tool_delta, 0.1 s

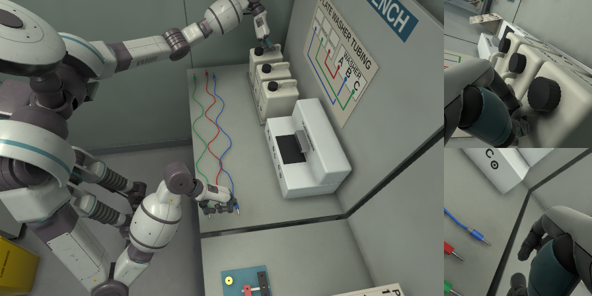R -17 930 340, 7 95 -31, 99 -3 12, 11, tips 24 36 133, 26 80 136, 8 54 93. L 246 815 1190, 55 84 0, 0 0 100, 0, tips 26 -50 152, 30 -66 154, 7 -71 155. Base. Camera 1894, -1 83 56, 100 1 0

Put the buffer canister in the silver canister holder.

R498498499500500500499t500500500i500500500m500499500 L495498494500500500501t499477490i499515493m500509495 B500500500
